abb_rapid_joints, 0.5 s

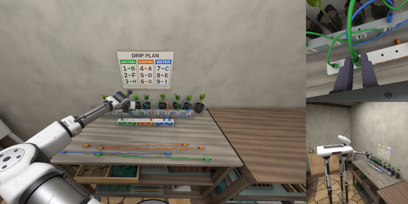R joints -73 98 90 106 -75 -56 -36, 838 168 976, 63 -1 -78, -5 -100 -3, 15. Torso joints 625. Base. Head 0 34. Camera 258 0 1435, 83 0 -56, 0 -100 0
MoveAbsJ [-73.4,98.4,89.8,105.8,-74.7,-55.9,-36.1], vmax, fine, tool0;
g_MoveTo 14.7;
Set_torso [624.8];
Set_base [0.0,0.0,0.0];
Set_head [0.1,34.4];

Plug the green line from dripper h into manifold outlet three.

MoveAbsJ [-72.0,88.8,97.3,104.9,-56.4,-48.2,-45.4], vmax, fine, tool0;
g_MoveTo 0.2;
Set_base [0.0,-0.2,0.0];
Set_head [0.2,34.5];
